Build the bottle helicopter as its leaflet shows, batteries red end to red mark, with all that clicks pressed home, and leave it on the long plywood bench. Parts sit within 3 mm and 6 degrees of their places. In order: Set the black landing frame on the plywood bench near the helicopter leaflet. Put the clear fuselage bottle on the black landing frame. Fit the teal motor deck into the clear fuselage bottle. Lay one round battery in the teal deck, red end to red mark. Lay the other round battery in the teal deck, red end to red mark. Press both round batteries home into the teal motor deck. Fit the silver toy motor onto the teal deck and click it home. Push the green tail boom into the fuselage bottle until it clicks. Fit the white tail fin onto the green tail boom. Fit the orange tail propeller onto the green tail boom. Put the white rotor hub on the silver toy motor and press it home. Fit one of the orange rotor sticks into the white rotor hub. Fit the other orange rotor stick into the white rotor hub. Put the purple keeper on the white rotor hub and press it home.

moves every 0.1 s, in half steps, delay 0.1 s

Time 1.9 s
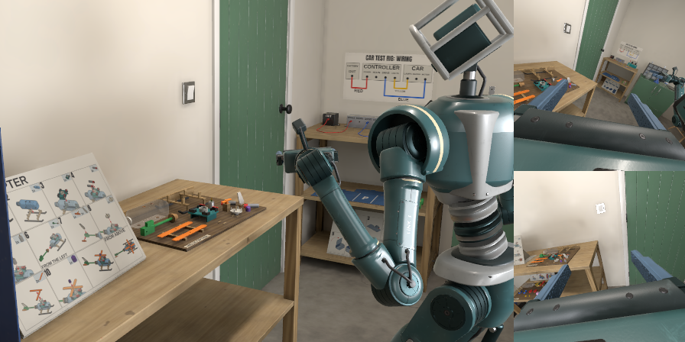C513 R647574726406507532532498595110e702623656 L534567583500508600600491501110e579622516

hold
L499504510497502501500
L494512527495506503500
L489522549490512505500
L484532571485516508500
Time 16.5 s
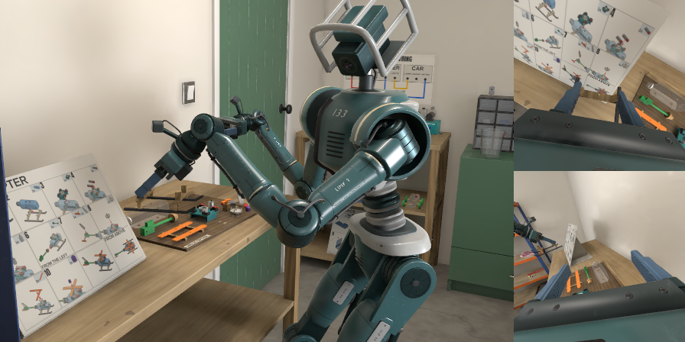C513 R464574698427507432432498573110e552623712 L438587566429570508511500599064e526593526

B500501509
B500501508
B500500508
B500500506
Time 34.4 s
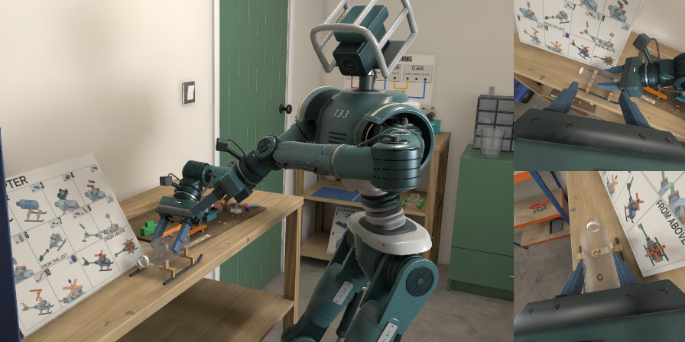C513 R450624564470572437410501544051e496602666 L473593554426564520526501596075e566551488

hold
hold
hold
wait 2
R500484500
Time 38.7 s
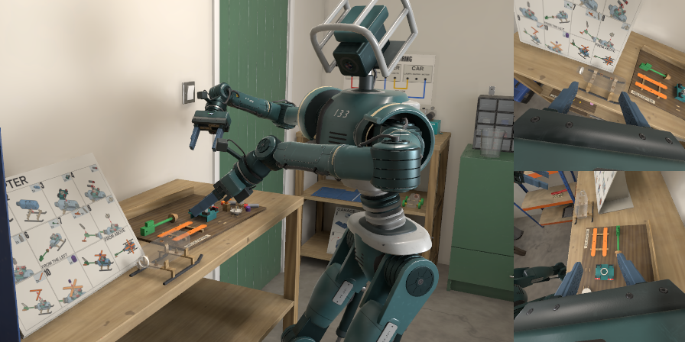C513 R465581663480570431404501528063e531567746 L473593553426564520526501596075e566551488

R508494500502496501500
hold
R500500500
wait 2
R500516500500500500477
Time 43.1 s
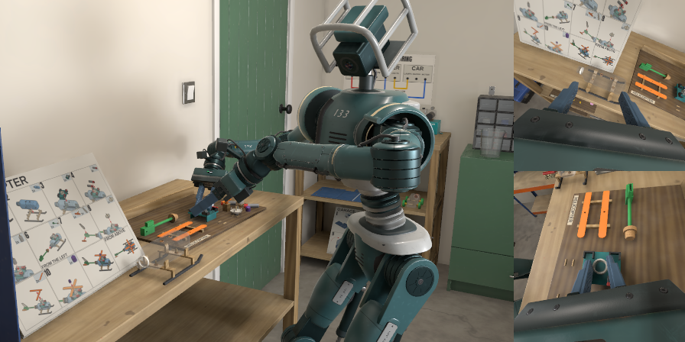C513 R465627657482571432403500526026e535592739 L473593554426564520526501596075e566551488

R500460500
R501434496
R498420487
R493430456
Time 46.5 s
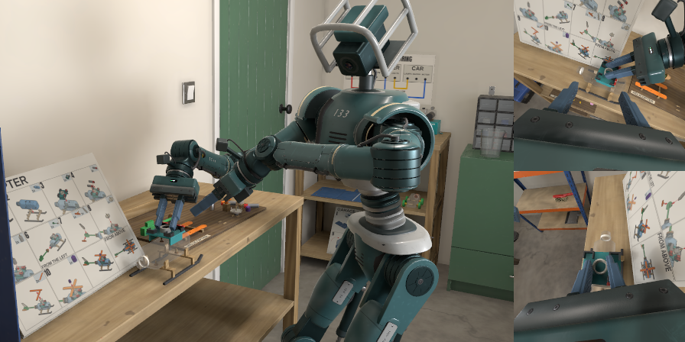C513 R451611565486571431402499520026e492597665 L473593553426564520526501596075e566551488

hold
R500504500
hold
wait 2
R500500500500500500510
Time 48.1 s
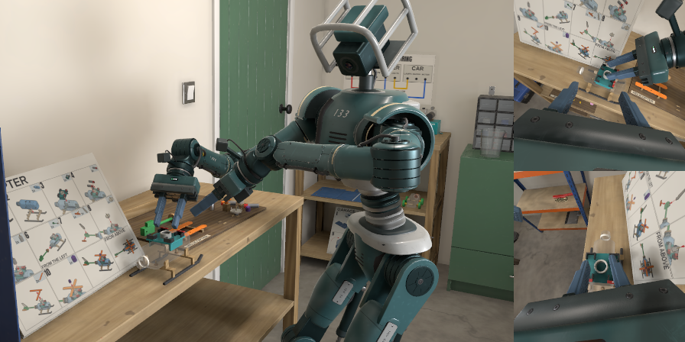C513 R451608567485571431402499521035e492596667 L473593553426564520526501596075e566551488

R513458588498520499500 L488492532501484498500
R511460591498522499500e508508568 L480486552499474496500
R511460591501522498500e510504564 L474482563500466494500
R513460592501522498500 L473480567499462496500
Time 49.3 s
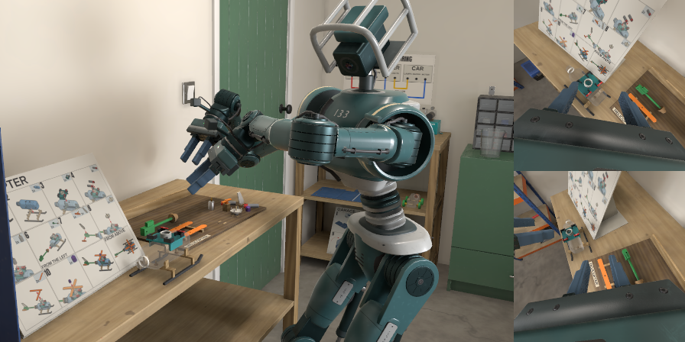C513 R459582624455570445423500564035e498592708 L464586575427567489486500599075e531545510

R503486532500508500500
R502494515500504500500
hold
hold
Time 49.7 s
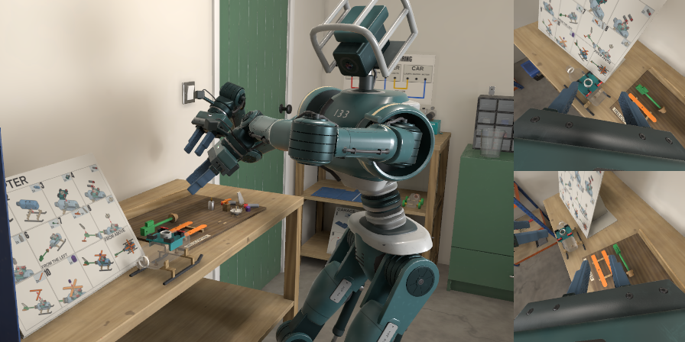C513 R460578632451571448427500569035e500590714 L464586575427567489486500599075e531545510

hold
B497498497
B490494488
B479488475
B467482462
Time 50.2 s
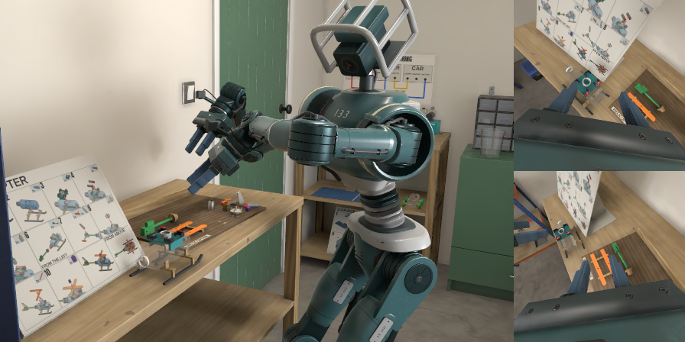C513 R461578634451571449428500570035e503590716 L465587577427567491488500599075e531545512

B457476451
B450473443
B446471438
B444471436
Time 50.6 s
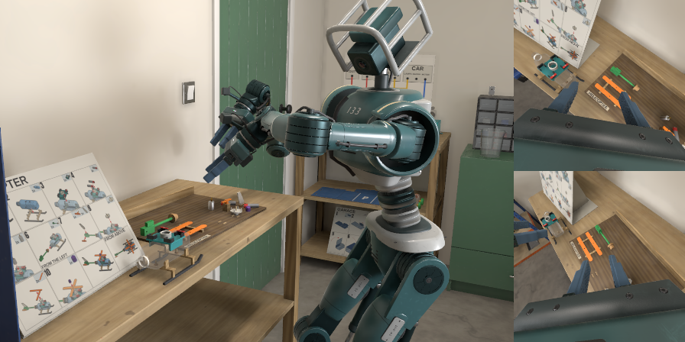C513 R479578665444571457438500579035e531590740 L475587608426567501501500600075e531545533

B445471437
B449472441
B455475448
B463480457
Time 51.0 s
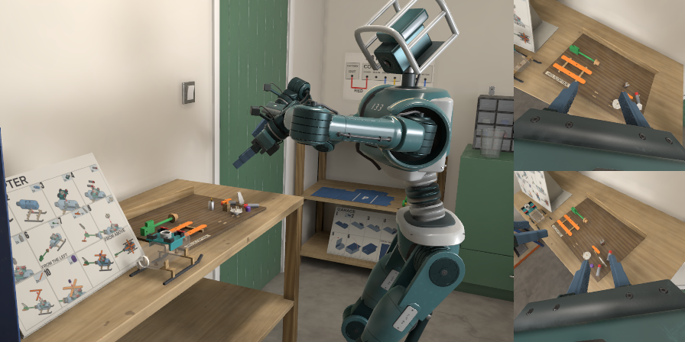C513 R509578701437571468454500589035e575590765 L495586646427567515520501598075e535545562

B473485468
B484491480
hold
hold
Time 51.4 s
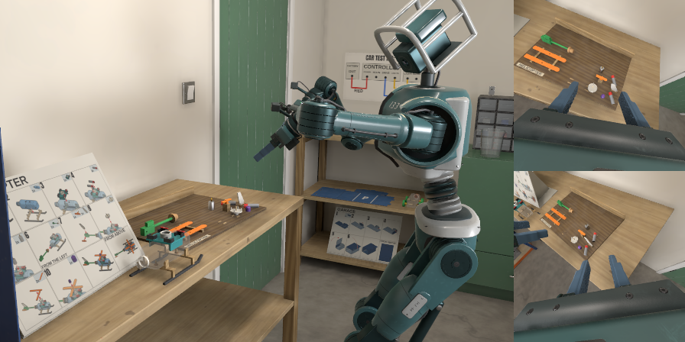C513 R529578718434570474464500593035e600590775 L508586665429567522530501595075e540545578

hold
hold
hold
hold
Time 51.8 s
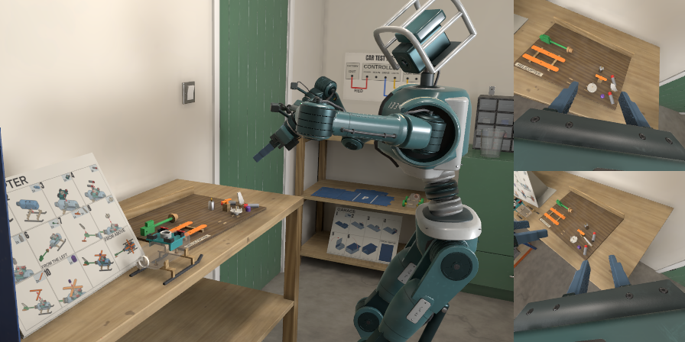C513 R528578718434571474464500593035e600590775 L508587665429567522530500595075e540545577

hold
L501512509500496500460
L502526520500492500460
L505542531499486497460
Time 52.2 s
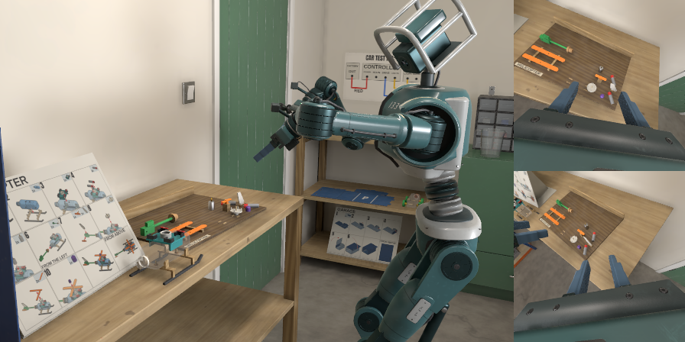C513 R528578718434571474464500593035e600590775 L508587665429567521529500596069e540545579

L505554537499480497467
L509566547499476497500
L509574553501476498500
L510576555501474496500e496542593
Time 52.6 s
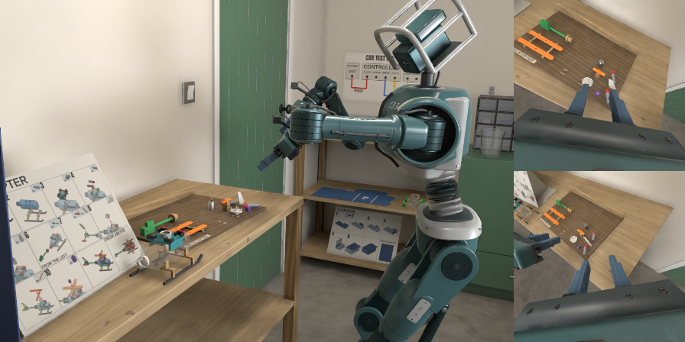C513 R528578718434571475464500593035e600590775 L509598674428568511516500599033e536551593

L511574554499474496500
L509564547499478497500
L507554538501482498500
L506540527501486498500
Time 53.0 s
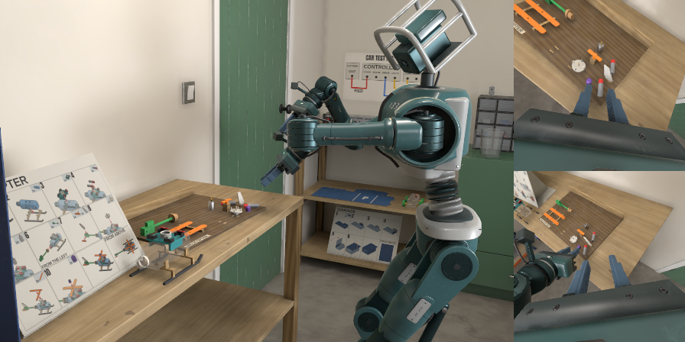C513 R528578718434571475464500593035e600590775 L511614685428570498497500600027e536561613

L505526518500492500500
L503512509500496500500
hold
L500500500
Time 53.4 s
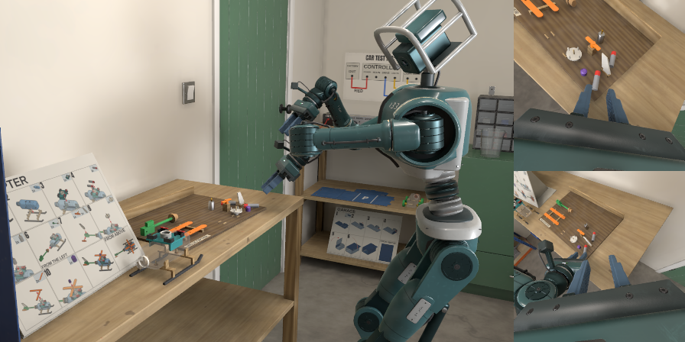C513 R528578718434571474464500593035e600590775 L512620689429570493490500599027e538565620

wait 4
L498500499
hold
hold
hold
L489506496
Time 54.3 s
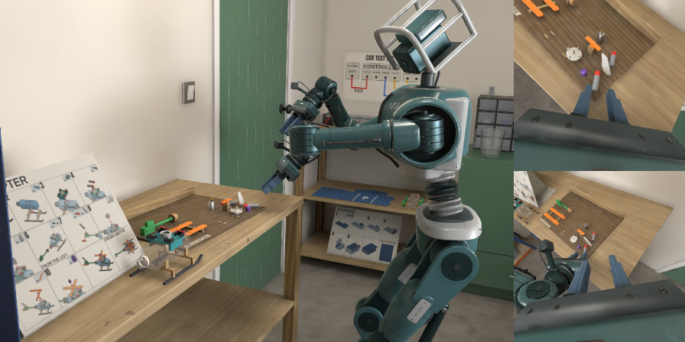C513 R528578718434571474464500593035e600590775 L512620689429570493490500599027e538565620

L475514492
L464524489501500498500
L462528488
L471530491
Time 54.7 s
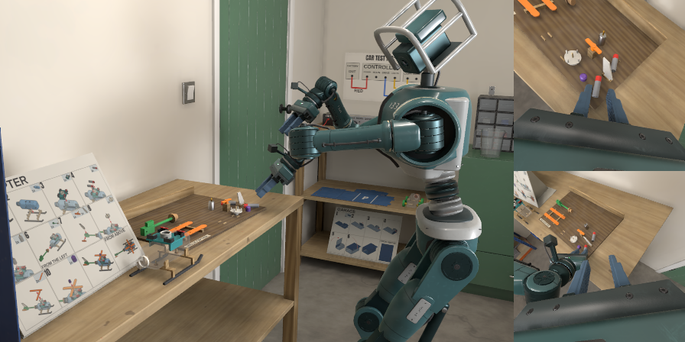C513 R528578718434571474464500593035e600590775 L506624688430571493490500599027e538567619

L487530496
L496528499
L498522499
L500512500
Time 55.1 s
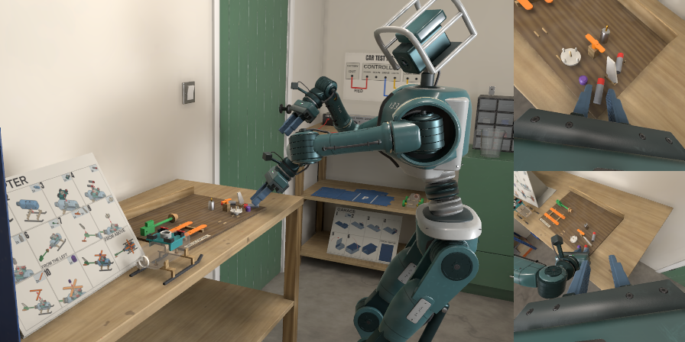C513 R528578718434571474464500593035e600590775 L503630687430571493490500599027e538570618

hold
hold
L500500500500500500494
hold
L500500500500500500494
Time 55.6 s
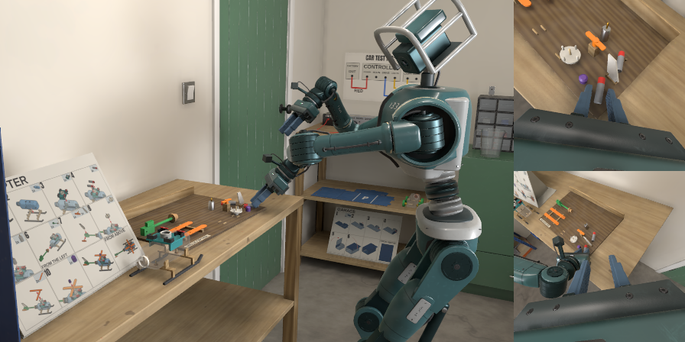C513 R528578718434571474464500593035e600590775 L503631687430571493490500600022e538571618

hold
L500500500500500500494
hold
L500500500500500500495
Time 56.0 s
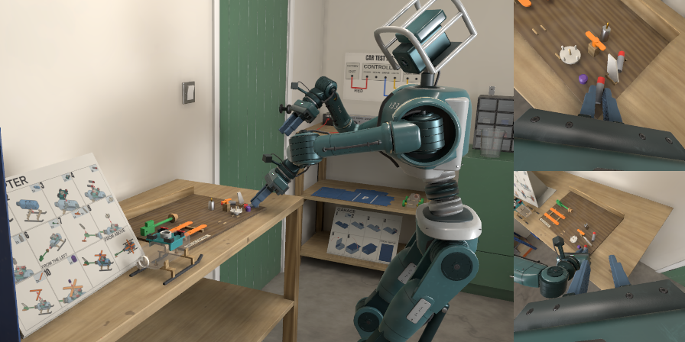C513 R528578718434571474464500593035e600590775 L503631687430571493490500600014e538571618

hold
L500500500500500500495
L500500500500500500504
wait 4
L500484500
L501464498500502500500
L507444492500508500500
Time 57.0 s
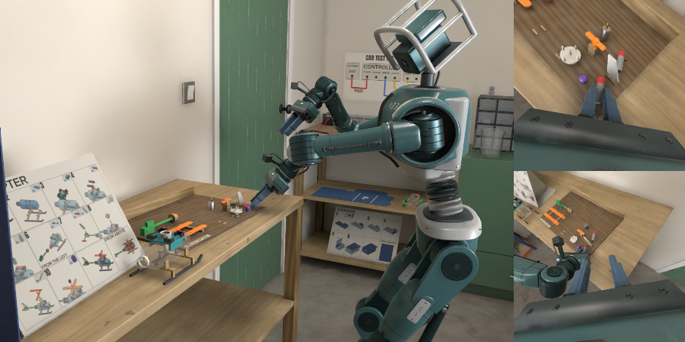C513 R528578718434571474464500593035e600590775 L503630687430571493490500600013e538570618

L516430482500516500500
L523418472500526500500e486440437
L530412465500532500500
L532410464500532500500
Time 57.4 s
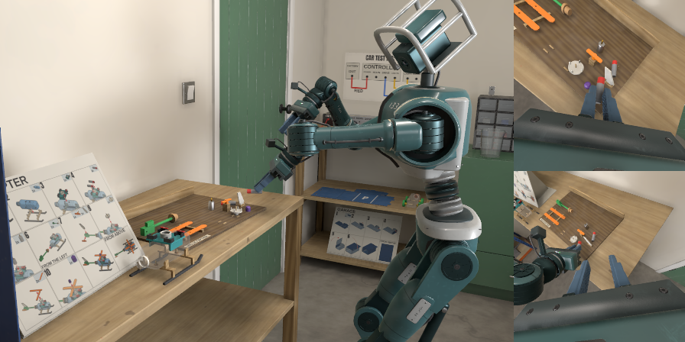C513 R528578718434571474464500593035e600590775 L506615683429571501502500600013e536561609

L533410462500534500500
L533410462499534502500
L532412464499532502500
L529422467500530500500e521456427
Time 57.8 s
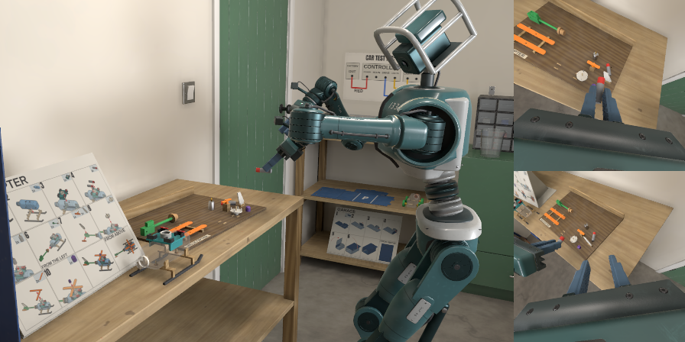C513 R528578718434571474464500593035e600590775 L514596675432570519527500596013e536549591

L525434472500526500500e522462436
L519450479500518500500
L512468487500512500500
L504484495
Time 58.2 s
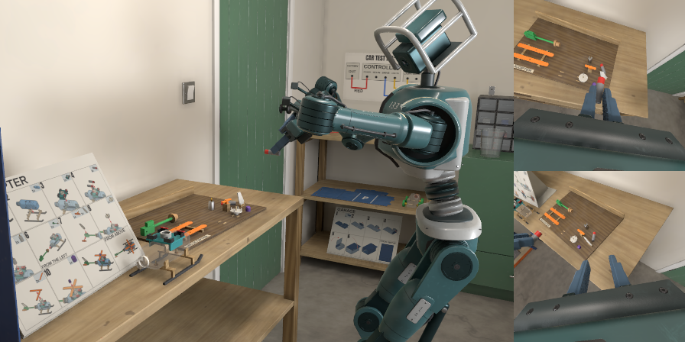C513 R528578718434571474464500593035e600590775 L519582668436571531544501590013e541542577

L501494498500502500500
hold
hold
hold
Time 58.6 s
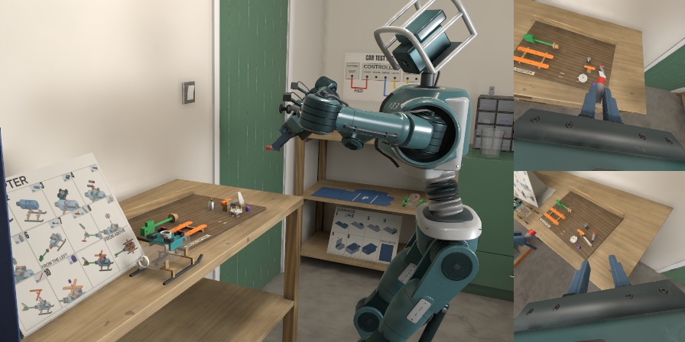C513 R528578718434571474464500593035e600590775 L520580668437571533547501588013e542541575

B501501500
B501503499
B501506497
B502508496
B502510495
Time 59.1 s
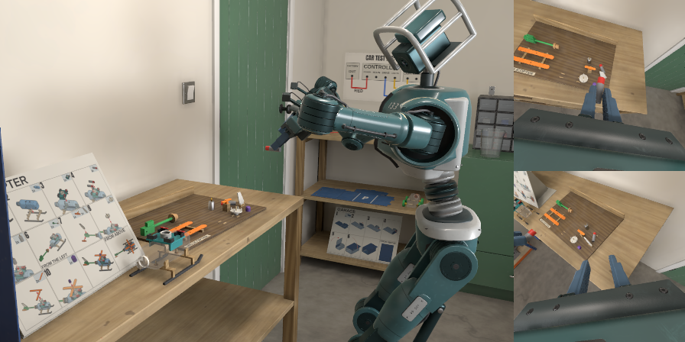C513 R528578717434571475464500593035e600590774 L519580667437571533547501588013e541541574

B503513494
B503515492
B504517491
B504519491
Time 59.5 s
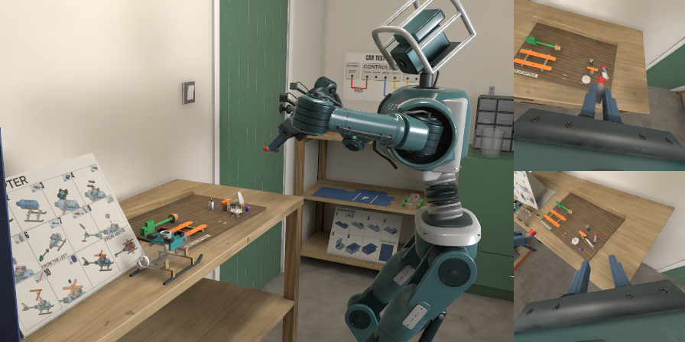C513 R527578714433571476466500594035e600590770 L517580664438571534549501587013e537541571

B505521490
B505522489
B505524488
B506526487
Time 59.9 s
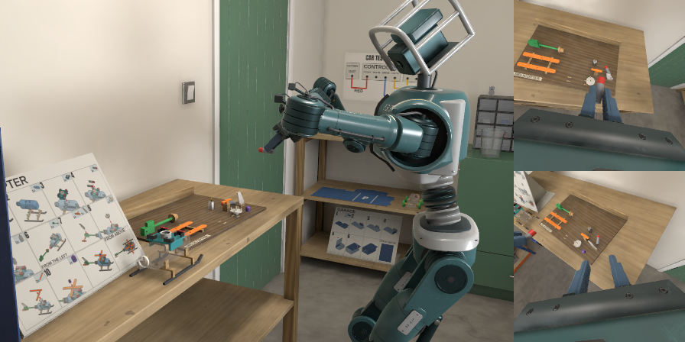C513 R525578709433571478469500595035e599590762 L514580659439571536552501586013e531541566

B507528486
B507530485
B507532484
B507533484
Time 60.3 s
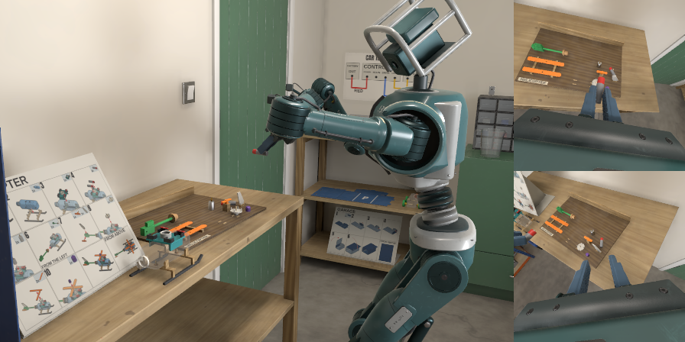C513 R522578702432571481473500596035e599590753 L508580653441571539555501583013e522541559

B508534483
B508535483
B508536482
B508537482
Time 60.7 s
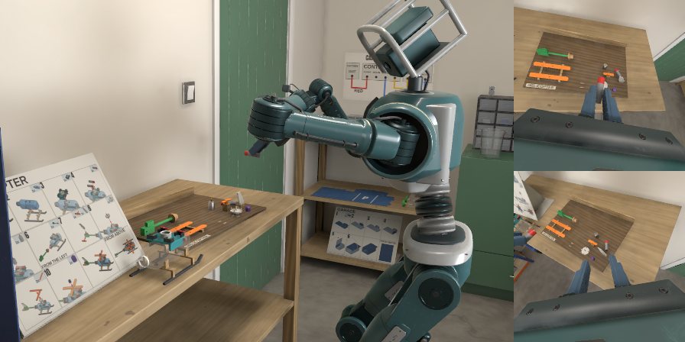C513 R518578694431571485478500598035e598590740 L502580645443571542559501580013e511541551

B509538481
B509539480
B510539480
B510540480
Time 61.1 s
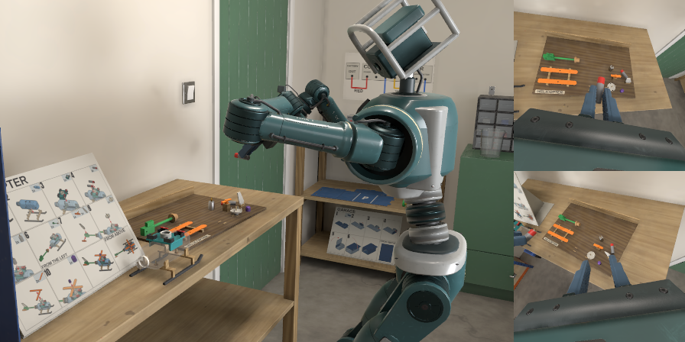C513 R514578685430571489484500599035e596590727 L495580637445571545564501577013e499541543

B509540480
B509541480
B509541480
B510540480
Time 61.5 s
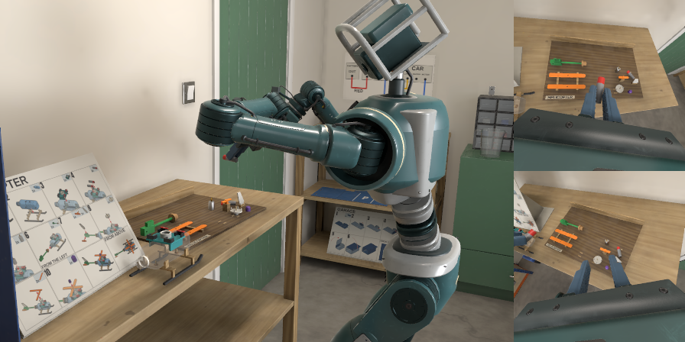C513 R508578676430571493490500599035e593590713 L487580630448571548569501573013e485541535

B510540480
B509540480
B509540480
B509539481
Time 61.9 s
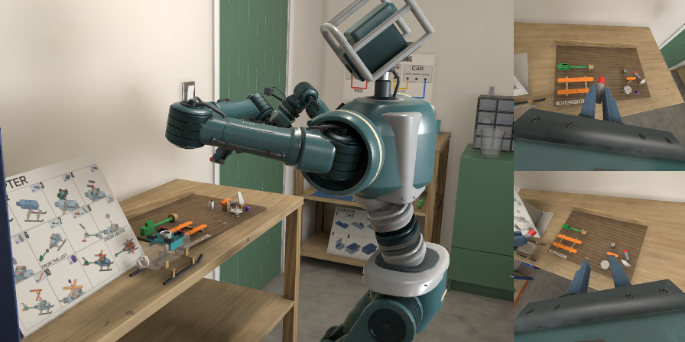C513 R502578667429571497496500600035e589590699 L478580622451571551573501568013e470541529

B509538481
B508537482
B508536482
B508535482
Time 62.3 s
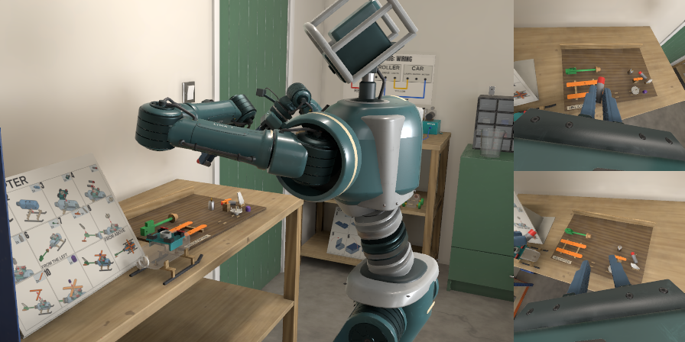C513 R496578659429571501502500600035e584590686 L469580616454571554577501564013e456541523

B508535483
B508533484
B507532484
B507530485
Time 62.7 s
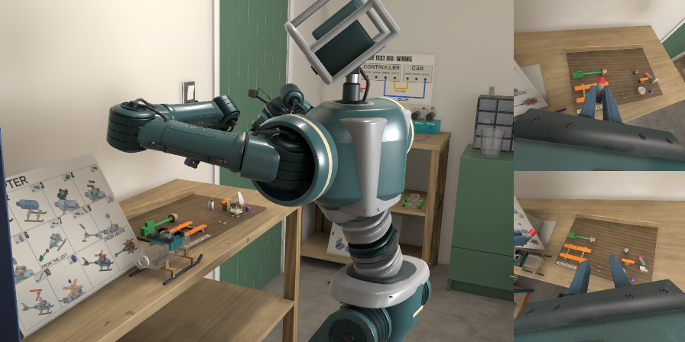C513 R490578653430571505507500600035e579590675 L461580611457571556580501560013e443541518

B507528486
B506526487
B505525488
B505524489
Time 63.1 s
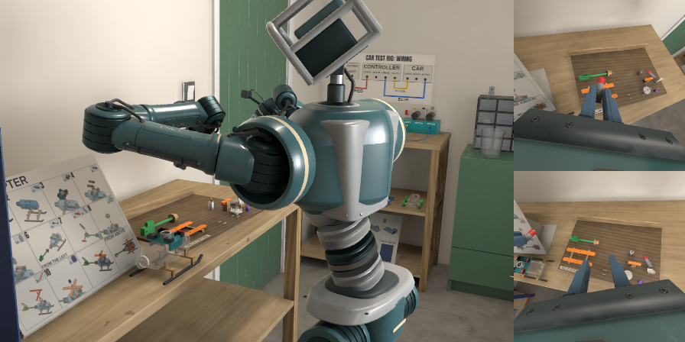C513 R485578648430571508511500599035e575590666 L454580607459571558582501557013e432541515

B505521489
B505519490
B504517491
B503515493
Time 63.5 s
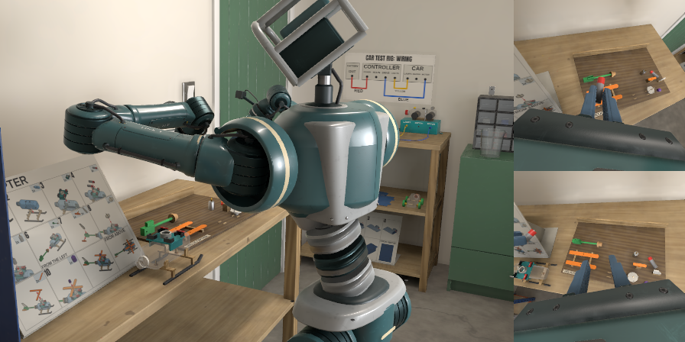C513 R481578644430571510514500599035e572590659 L449580604461571559584501554013e424541513

B502513494
B502511495
B502508496
B502506497
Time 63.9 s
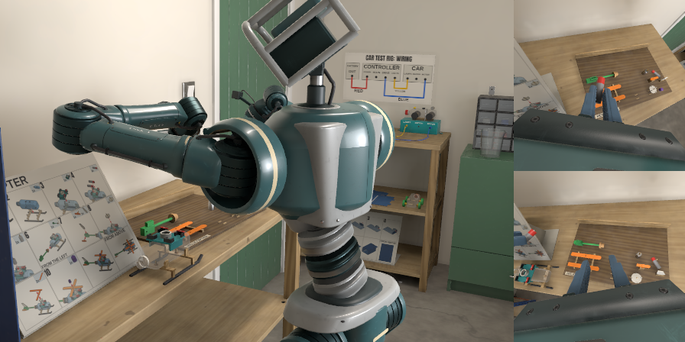C513 R479578642430571511516500599035e569590655 L446580602462571560585501553013e418541512

hold
B500501499
hold
hold
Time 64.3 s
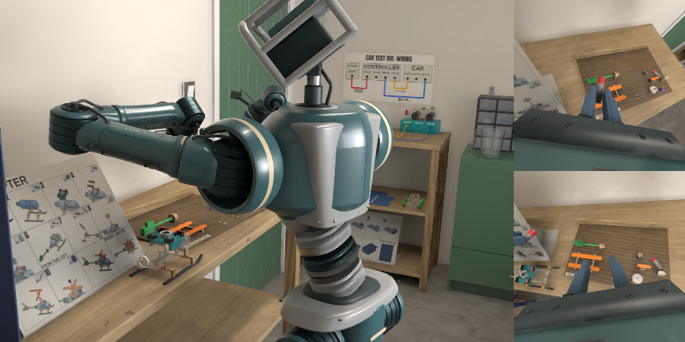C513 R478578641430571512516500599035e569590654 L445580602463571560585501552013e417541511

hold
L499506491500508500500
L496514478500520500500
L492524464500530500500
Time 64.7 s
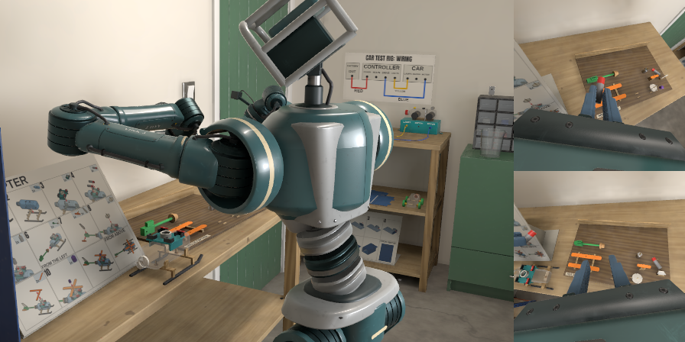C513 R479578642430571512516500599035e569590654 L445581601465571562587501549013e417541510

L491530453502540501500
L492538445502548501500
L490542438500554500500
L488542436500556500500
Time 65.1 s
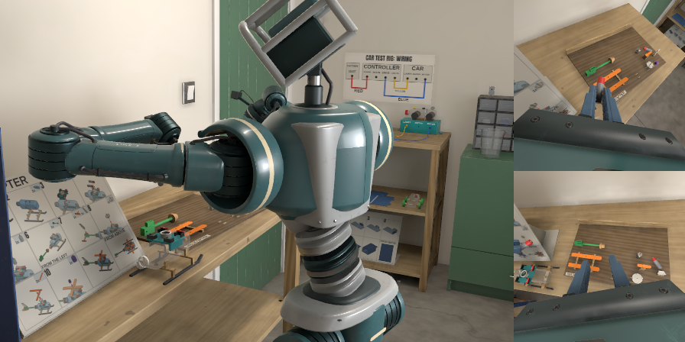C513 R478578641430571512516500599035e569590654 L443589589490571570599501514013e416551482

L488540436499554502500
L488540438501552503500
L487540440501552503500
L488536444501548503500
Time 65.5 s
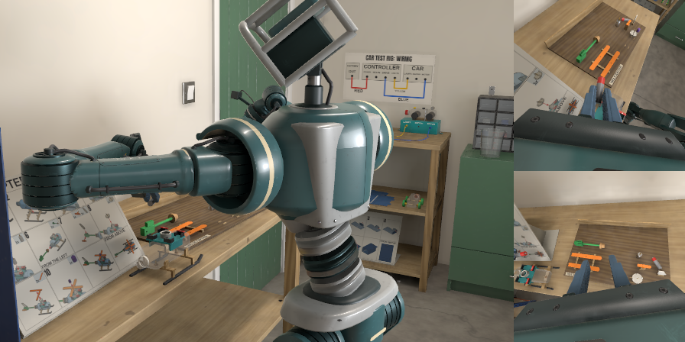C513 R478578641430571512516500599035e569590654 L441597577514571569598500479013e421554466

L493534450501542503500
L496530465499530502500
L499528483499516502500
L499520496
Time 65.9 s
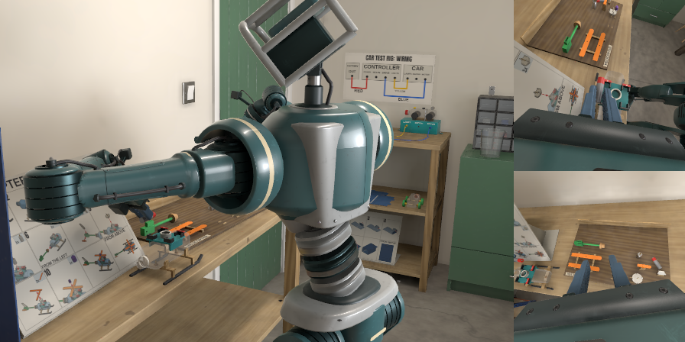C513 R478578641430571512516500599035e569590654 L440604567532571563589501454013e426557457

hold
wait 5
L502500501
hold
hold
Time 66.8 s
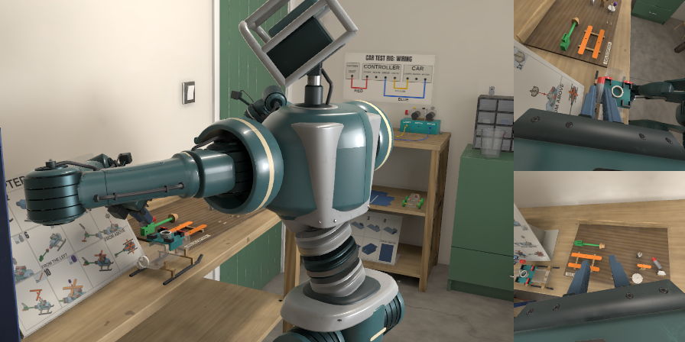C513 R478578641430571512516500599035e569590654 L440606567532571563588501453013e426558458

L512506502498500499500
L524510503496498499500
L526512504496498501500e493494508
L523510501497498501500
